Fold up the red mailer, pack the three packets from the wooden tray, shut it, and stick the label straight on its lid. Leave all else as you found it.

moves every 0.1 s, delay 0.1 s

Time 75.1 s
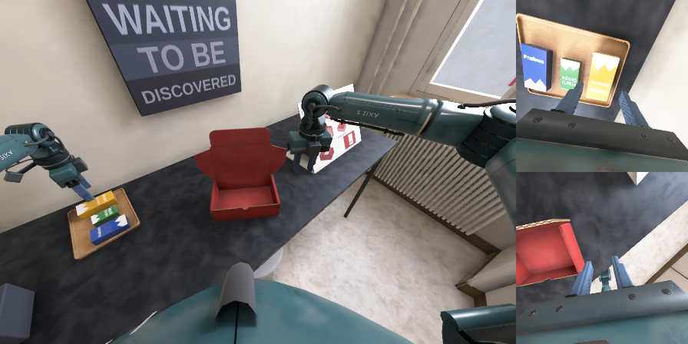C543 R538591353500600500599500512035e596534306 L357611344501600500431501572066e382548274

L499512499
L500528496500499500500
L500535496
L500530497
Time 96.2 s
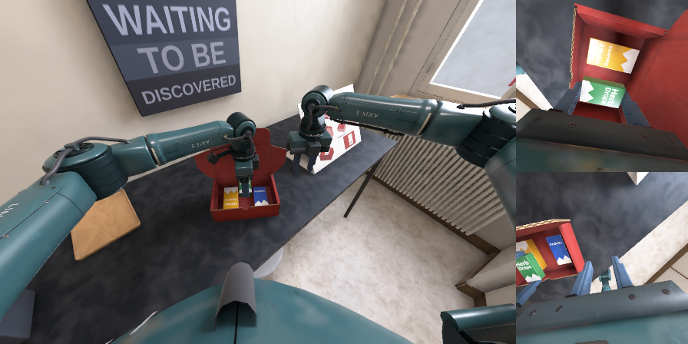C543 R538592353500600500599499512035e596534306 L489607348500600500488500599069e429550304

hold
hold
L499500501
hold
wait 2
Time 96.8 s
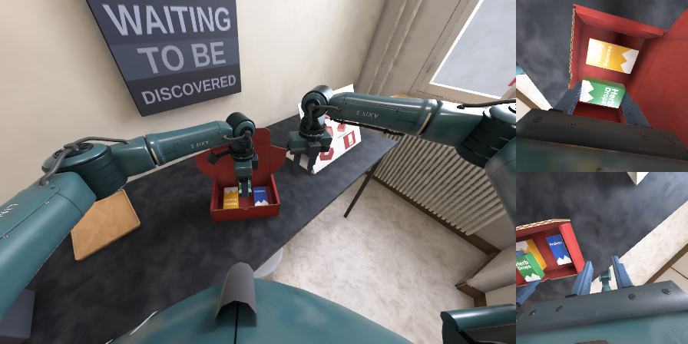C543 R538592353500600500599500512035e596534306 L489607349500600500488500599069e429550304

L500514500
L500529500
L500537499
L501534499
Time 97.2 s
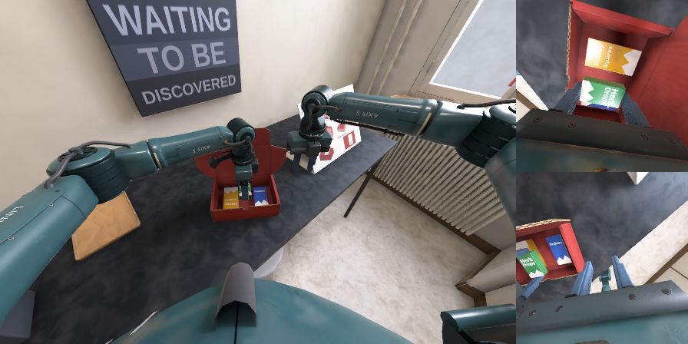C543 R538592353500600500599500512035e596534306 L488612349500600500488500599069e430553304

L501527500
L500520500
L500512500
L500507500500500500510
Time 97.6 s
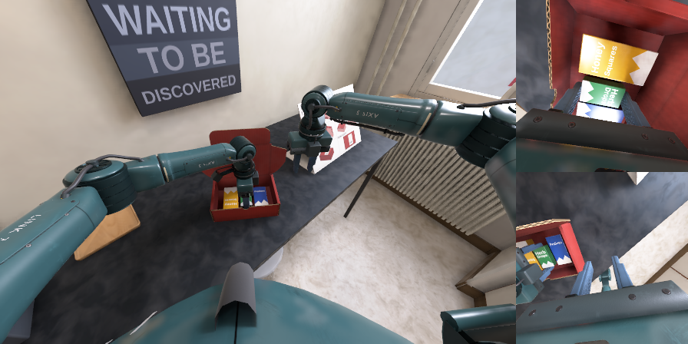C543 R538592353500600500599500512035e596534306 L489624349500600500489500599069e431559303

L500503500500500500507
hold
hold
hold
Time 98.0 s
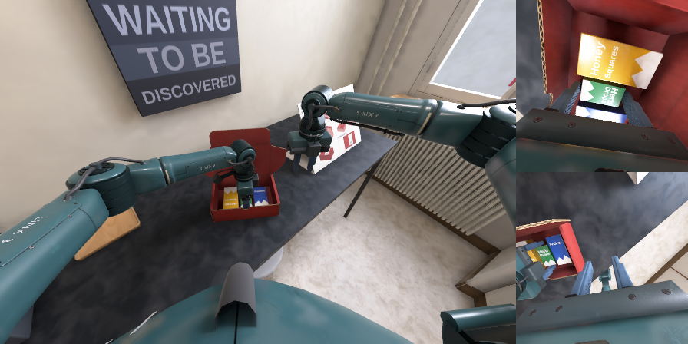C543 R538592353500600500599500512035e596534306 L489626349500600500489500599076e432559303

hold
R494492504500507500500 L500474500
R488485508500517500500 L498449500500500500460
R485480510500531500500 L490437500500500500460
R486482510501542500500 L479444499499500500464
